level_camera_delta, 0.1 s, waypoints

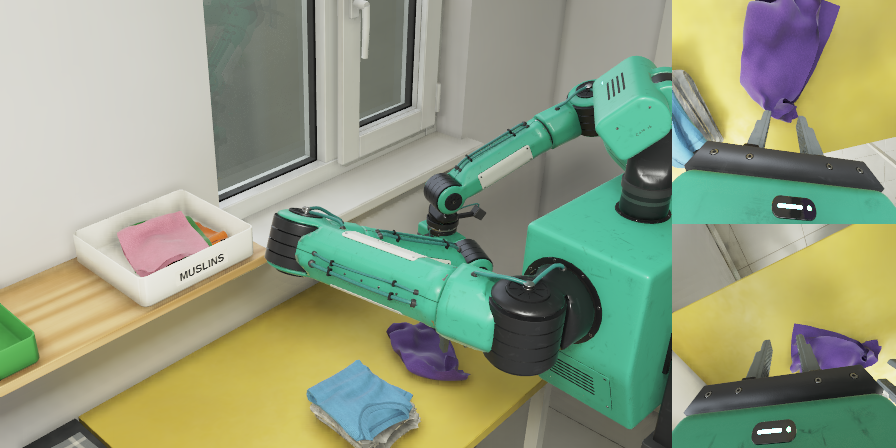R 228 1019 1569, 0 100 0, 56 0 -83, 36. L 239 1042 1356, -5 99 11, 94 1 35, 38. Base. Camera 1907, 0 49 87, 100 0 0

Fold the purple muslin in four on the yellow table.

R499521469500527500500 L505491505491503497500 B500500500
